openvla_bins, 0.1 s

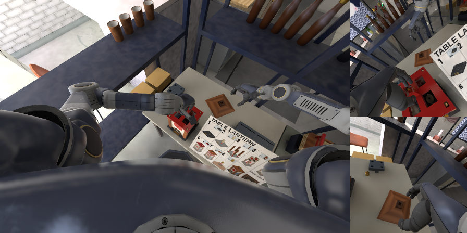R 356 -105 678, -17 42 89, -21 -90 38, 64, tips 15 7 124, 23 86 126, 6 86 126, -10 40 66, -21 39 60. L 57 -31 605, 2 40 92, -66 70 -29, 30, tips 15 -24 125, 24 -70 126, 6 -69 125, -10 -41 58, -22 -40 52. Base. Head 8 67. Camera 806, 0 -39 -92

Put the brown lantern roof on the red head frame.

126 125 147 131 137 117 170 128 128 128 128 128 128 128 128 128 128 128 128 128 128 128 125 120 119 126 129 125 106 128 128 128 128 128 128 128 128 128 128 129 127 128 128 128 128 128 128 128 128
